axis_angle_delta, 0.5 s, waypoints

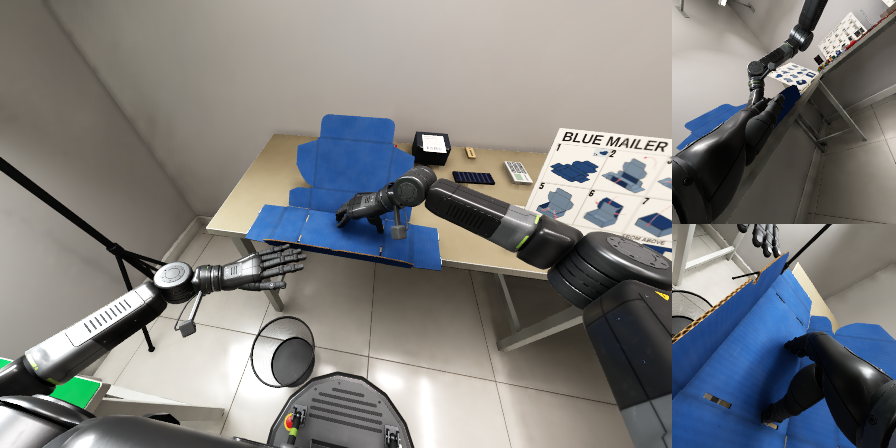R 541 27 814, 22 0 -98, 6 100 1, 96, tips 15 -12 123, 21 107 124, 3 107 125, -13 107 122, -27 102 103. L 352 207 782, 29 -58 -76, -28 71 -65, 29, tips 55 -104 74, 27 -143 97, 5 -153 102, -17 -142 101, -40 -122 87. Base. Head 10 43. Camera 122 15 1310, 64 12 -76, 17 -98 -2

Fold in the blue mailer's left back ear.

right position: -0.1 -0.2 -1.0; rotation: -0.83 0.55 -0.05 1.2; gripper: 8.9; thumb: 0.2 0.5 0.1; index: 0.0 0.6 -0.3; middle: 0.2 -0.8 0.2; ring: 0.0 0.0 0.0; little: 0.0 0.2 -0.1
left position: 0.1 0.9 -0.1; rotation: -0.52 0.14 -0.85 1.5; gripper: 2.9; thumb: 0.0 0.0 0.0; index: 0.0 0.1 0.1; middle: 0.0 0.0 0.1; ring: -0.1 -0.3 -0.4; little: 0.0 -0.3 -0.4
base: 0.0 0.0 0.0
head: 0.1 0.0
